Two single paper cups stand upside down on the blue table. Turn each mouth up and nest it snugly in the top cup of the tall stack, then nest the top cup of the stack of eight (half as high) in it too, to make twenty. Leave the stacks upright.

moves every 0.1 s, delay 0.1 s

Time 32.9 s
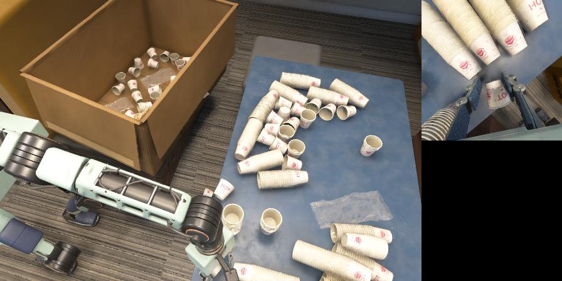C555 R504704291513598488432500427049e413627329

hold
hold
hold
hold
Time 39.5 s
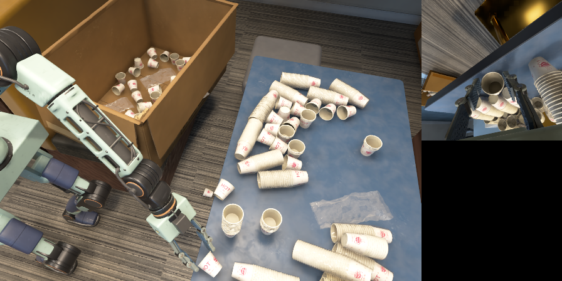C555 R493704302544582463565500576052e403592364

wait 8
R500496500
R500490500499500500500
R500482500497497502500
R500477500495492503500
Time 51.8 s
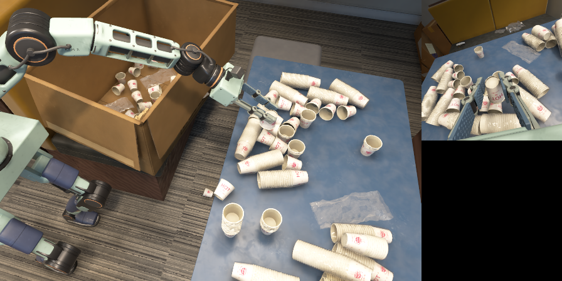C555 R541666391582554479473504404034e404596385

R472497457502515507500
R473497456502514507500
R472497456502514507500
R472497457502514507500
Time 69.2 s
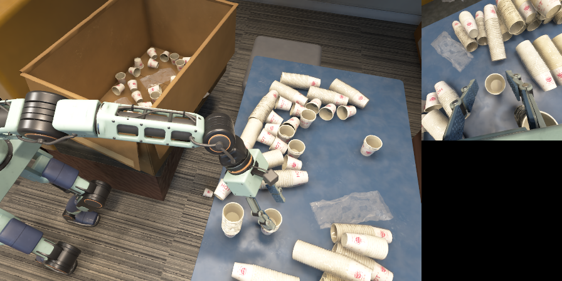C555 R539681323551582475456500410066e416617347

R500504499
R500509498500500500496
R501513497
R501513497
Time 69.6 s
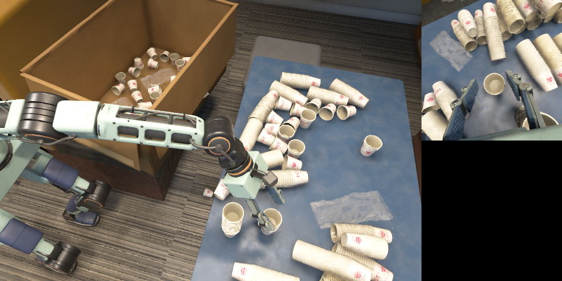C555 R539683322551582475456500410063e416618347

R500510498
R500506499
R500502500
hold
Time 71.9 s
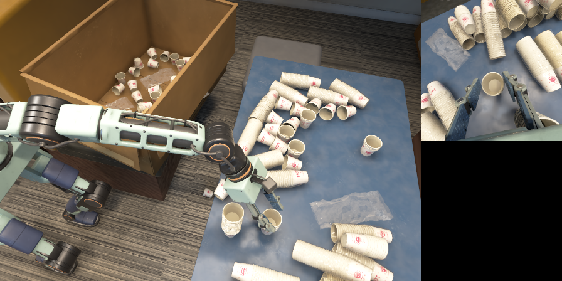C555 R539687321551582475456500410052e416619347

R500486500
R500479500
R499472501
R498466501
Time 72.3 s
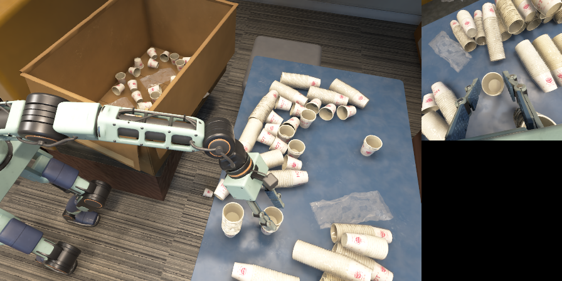C555 R539681321551582475456500410052e416618347

R493463500
R487464499
R481464498
R479466498
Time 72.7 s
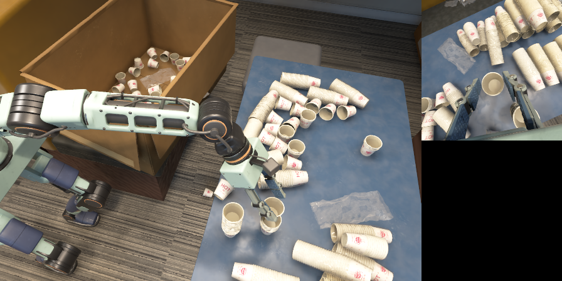C555 R536666321551582475456500410052e413610347

R484474499
R489483499
R495493500
hold
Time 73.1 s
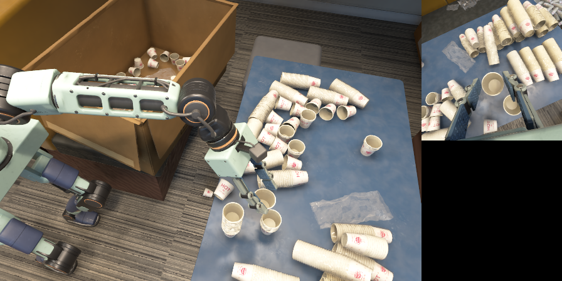C555 R529654321552582475456500410052e405599346

hold
hold
R493501499
R485502498
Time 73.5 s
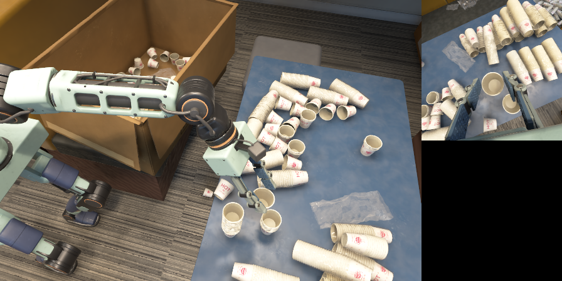C555 R529654321551582475456500410052e405599346

R474503496
R466506496
R469512496
R478518497
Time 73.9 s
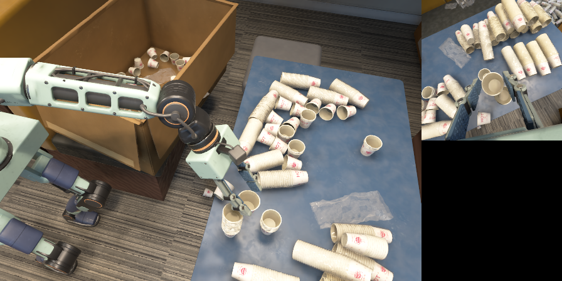C555 R519655320552582474456500410052e395587344

R489524499
R496525500
R500523500
R500519500
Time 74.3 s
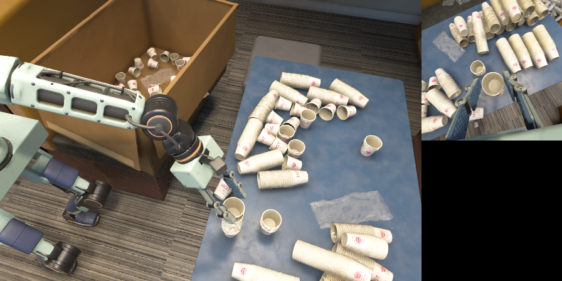C555 R513664320552582475456500410052e392584343

R500511500
R500507500500500500514
R500503500
hold
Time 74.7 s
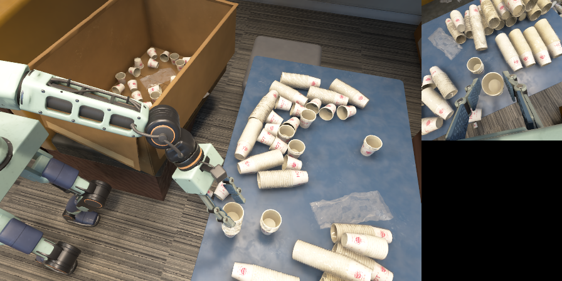C555 R513670320552582475456500410055e393586343

hold
hold
hold
R498496501
R496490502
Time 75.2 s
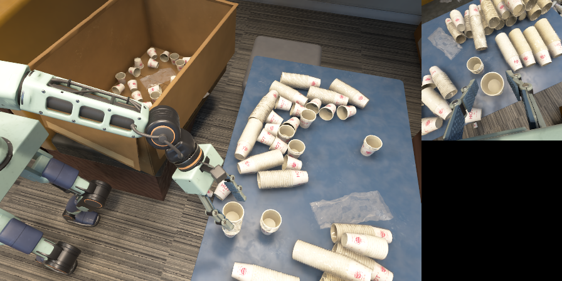C555 R513671320552582475456500410066e393586343

R489482505
R482478508
R473477512
R468479514
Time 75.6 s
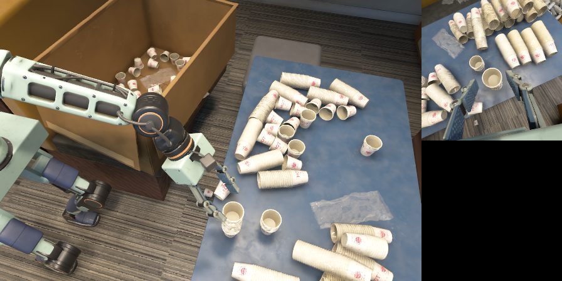C555 R507663323552582475456500410066e388581345

R466481515
R468483515
R475488512
R485492507
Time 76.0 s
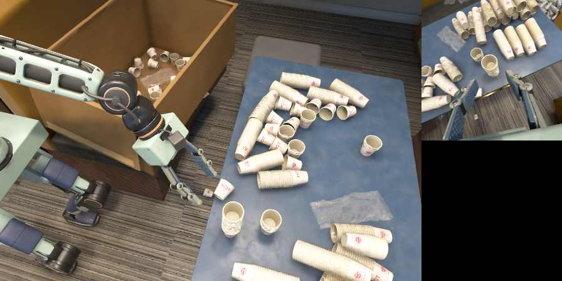C555 R493654329552581475456500410066e374570350

R494498503
hold
R500500500
hold
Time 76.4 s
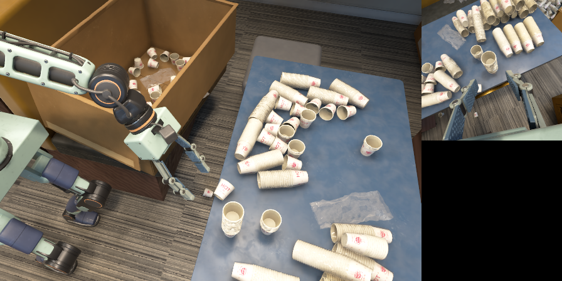C555 R490653331552582475456500410066e370568352

hold
hold
hold
hold
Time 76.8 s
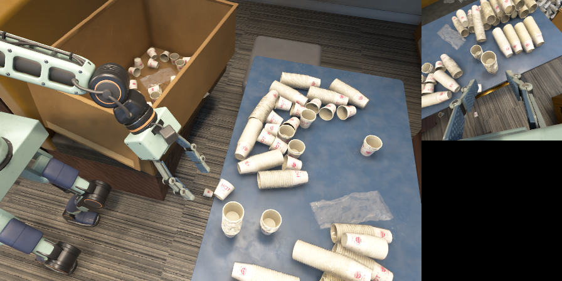C555 R490653331552582475456500410066e370568351

hold
hold
hold
hold
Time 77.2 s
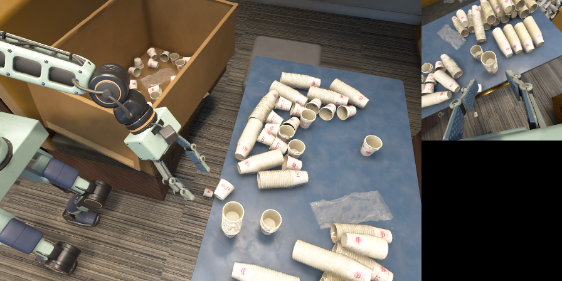C555 R490653331552582475456500410066e370568351

done
